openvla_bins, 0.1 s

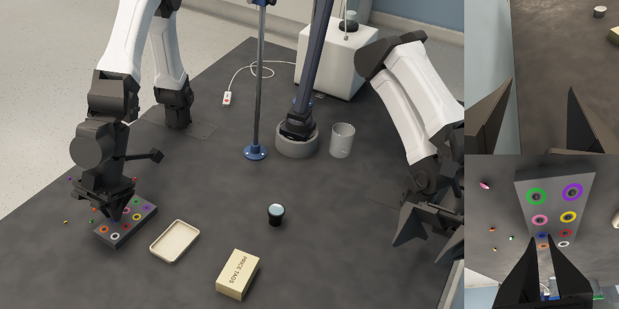R -234 118 925, -23 92 32, 88 34 -35, 18. L 304 156 768, -60 76 -25, -61 -23 76, 75. Camera 732, 1 -75 -66

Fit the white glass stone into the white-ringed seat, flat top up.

127 123 123 124 124 127 61 128 128 128 128 128 128 255
